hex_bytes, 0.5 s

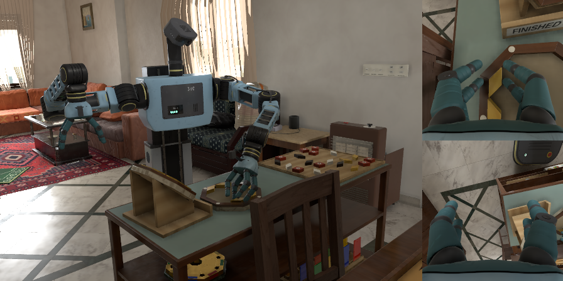R -437 281 1202, 0 100 0, 89 0 46, 112, tips 19 -66 131, 19 66 131, -19 66 131, -19 -66 131. L 69 473 1159, -37 79 -50, -63 18 75, 33, tips 19 25 131, 19 -25 131, -19 -25 131, -19 27 131. Base. Camera 1342, -1 24 97, 100 4 0

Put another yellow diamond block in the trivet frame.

80080080080080080000080080080080080080080080080080080080083D7EE7B57FA7FB803B288008008008008008008008008008007E87FE800800800
